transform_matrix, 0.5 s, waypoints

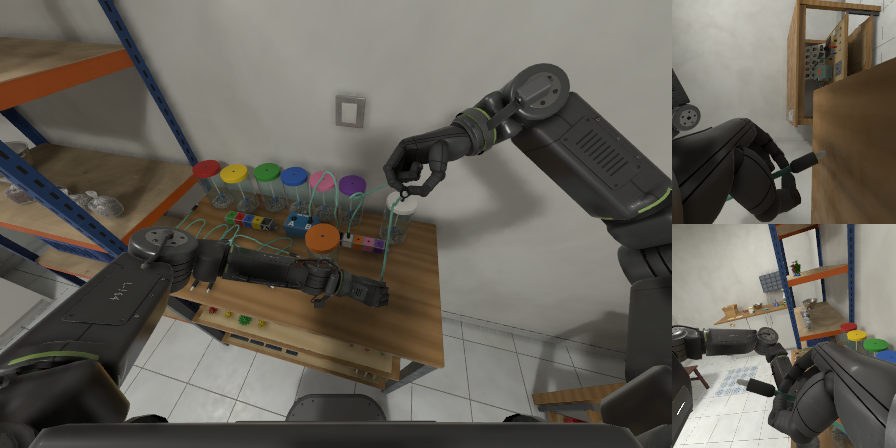R 375 -94 460, -70 41 -58, 50 86 0, 0, tips 15 30 91, 16 44 92, 6 38 52, -9 37 47, -19 36 43. L 392 -122 89, 42 -62 -66, 65 71 -25, 0, tips 15 -28 91, 16 -45 92, 5 -37 62, -8 -34 55, -18 -33 50. Base. Head 0 49. Camera 133 -1 672, 66 0 -75, 0 -100 0
right matrix: -0.500 0.504 -0.704 0.375 0.294 0.864 0.409 -0.094 0.815 -0.002 -0.580 0.460; gripper: 0.000; thumb: 0.015 0.030 0.091; index: 0.016 0.044 0.092; middle: 0.006 0.038 0.052; ring: -0.009 0.037 0.047; little: -0.019 0.036 0.043
left matrix: -0.629 0.654 0.421 0.392 0.328 0.714 -0.619 -0.122 -0.705 -0.251 -0.663 0.089; gripper: 0.000; thumb: 0.015 -0.028 0.091; index: 0.016 -0.045 0.092; middle: 0.005 -0.037 0.062; ring: -0.008 -0.034 0.055; little: -0.018 -0.033 0.050
base: 0.000 0.000 0.000
head: -0.001 0.849

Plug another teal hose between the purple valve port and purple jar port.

right matrix: -0.504 0.506 -0.700 0.375 0.296 0.863 0.410 -0.095 0.811 -0.001 -0.585 0.460; thumb: 0.016 0.046 0.082; index: 0.019 0.029 0.081; middle: 0.006 0.038 0.051; ring: -0.008 0.035 0.047; little: -0.018 0.035 0.043
left matrix: -0.629 0.654 0.421 0.393 0.328 0.714 -0.619 -0.122 -0.705 -0.251 -0.664 0.089; thumb: 0.016 -0.044 0.082; index: 0.019 -0.030 0.082; middle: 0.005 -0.037 0.060; ring: -0.008 -0.034 0.053; little: -0.018 -0.033 0.048
head: 0.001 0.848
